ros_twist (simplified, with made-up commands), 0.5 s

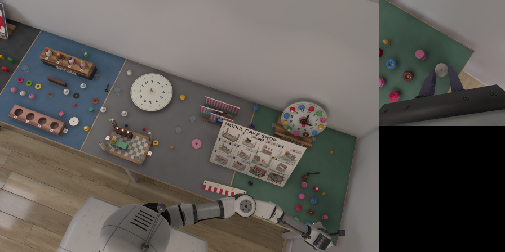R 496 -735 39, 34 -33 -88, -70 -71 0, 28. Base. Camera 186 -117 1643, 34 9 -94, 35 -94 3

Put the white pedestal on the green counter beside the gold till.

twist: {linear: {x: 0.035, y: 0.126, z: 0.122}, angular: {x: 0.00, y: -0.01, z: 0.59}}
gripper: {position: 0.022}
cmd_vel: {linear: {x: 0.000, y: 0.000}, angular: {z: 0.000}}
